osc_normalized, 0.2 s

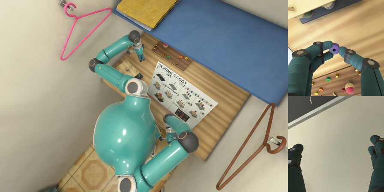R 266 -113 109, 17 -99 -1, 35 7 -93, 126, tips 0 -75 146, 12 74 147, -12 74 147. L -7 561 113, 1 0 -100, -43 90 0, 9, tips 0 13 145, 12 -14 147, -12 -12 146. Base. Camera 203 -22 1073, -15 28 -95, 99 10 -13

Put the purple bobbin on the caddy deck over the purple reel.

[0.000, 0.000, 0.000, 0.000, 0.000, 0.000, -1.00, 0.000, 0.000, 0.000, 0.000, 0.000, 0.000, 0.000, 0.000, 0.000, -0.267, -0.108, 0.045, 0.008, -0.004, 0.000, 1.00, 0.000, 0.000, 0.000, 0.000, 0.000, 0.000, 0.000, 0.000, 0.000, 0.000, 0.000, 0.000]
